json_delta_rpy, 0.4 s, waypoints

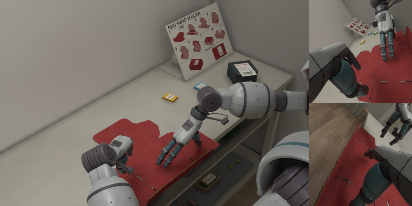R 647 -74 25, 13 -2 -99, 12 99 -1, 119, tips 25 -29 146, 34 159 137, 6 170 142. L 720 161 98, 15 -27 -95, -46 83 -31, 33, tips 22 -21 153, 22 -95 155, 8 -54 93. Base. Camera -90 835 1154, 56 -57 -60, -71 -70 0

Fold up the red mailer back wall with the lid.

{"right": {"position": {"x": -10.6, "y": -6.6, "z": -16.0}, "rotation": {"roll": 0.4, "pitch": 0.3, "yaw": 0.5}, "thumb": {"thumb_x": -1.0, "thumb_y": -2.6, "thumb_z": -1.2}, "index": {"index_x": 0.2, "index_y": 0.2, "index_z": -0.5}, "middle": {"middle_x": 0.1, "middle_y": -0.9, "middle_z": 0.3}}, "left": {"position": {"x": 39.2, "y": 20.6, "z": -41.1}, "rotation": {"roll": -6.9, "pitch": -3.6, "yaw": -16.7}, "grip": 0.22, "thumb": {"thumb_x": 0.0, "thumb_y": -8.5, "thumb_z": -1.0}, "index": {"index_x": 1.0, "index_y": 10.5, "index_z": -1.0}, "middle": {"middle_x": 0.0, "middle_y": -0.6, "middle_z": -2.1}}, "base": {"forward": 0.0, "left": -0.1, "turn_left": 0.0}}
